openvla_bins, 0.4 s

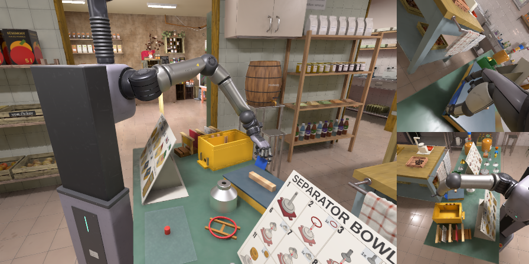R 290 121 939, 3 94 34, 50 28 -82, 38, tips 13 5 104, 13 74 105, 5 37 57, -8 35 51. Base. Camera 517, -1 -94 -34

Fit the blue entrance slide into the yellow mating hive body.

127 128 127 128 128 128 73 128 128 128 128 128 128 128 128 128 128 128 128 128 128 128
